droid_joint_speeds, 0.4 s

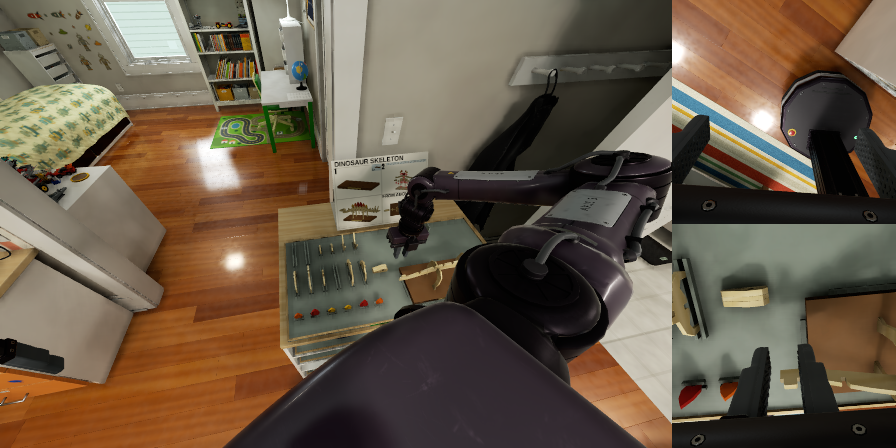R joints 79 98 -106 107 -64 -6 127, 302 -491 965, -1 0 -100, -50 -87 0, 20. L joints 146 53 -135 117 -79 29 144, 421 275 1220, 0 0 -100, 0 -100 0, 110. Torso joints 880. Base. Head -40 48. Camera 115 -52 1589, 51 -43 -75, -64 -77 0

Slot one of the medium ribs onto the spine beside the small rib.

[-0.07, -0.64, 0.04, -0.11, 0.01, -0.09, 0.53, 0.82, 0.00, 0.00, 0.00, 0.01, 0.00, 0.00, 0.00, 0.00, 0.000, 0.000, 0.000, 0.000, 0.00, 0.00]
